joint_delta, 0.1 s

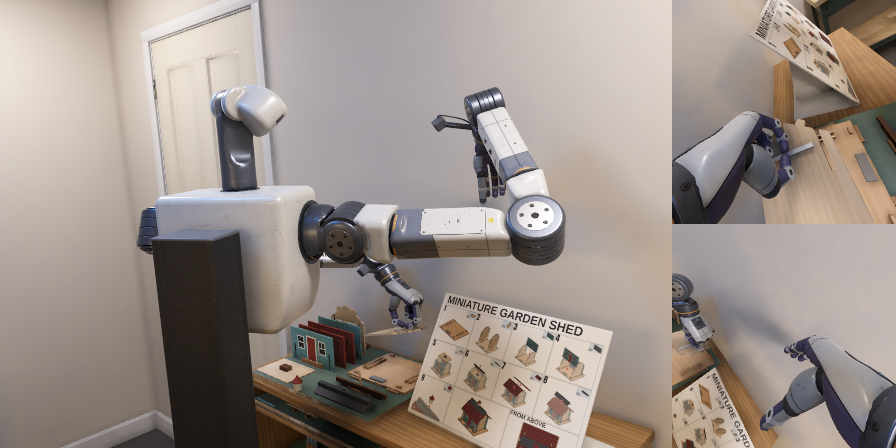R joints 15 88 32 115 92 -100 24, 395 -441 510, 0 0 -100, 100 0 0, 96, tips 15 -12 123, 21 106 124, 4 106 125, -13 107 122, -28 104 102. L joints 69 -7 -84 55 98 -59 -45, 501 -205 134, -10 0 -99, 15 99 -1, 0, tips 18 -35 107, 22 -51 108, 7 -45 62, -10 -43 56, -22 -42 51. Torso joints 841. Base. Camera -943 -630 668, 91 39 -15, 38 -92 -7

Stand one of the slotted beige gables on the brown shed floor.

R500501500500500500500500 L507508513494531452454500t502491495i498506495m500500500r500500500l501500501 B500500500
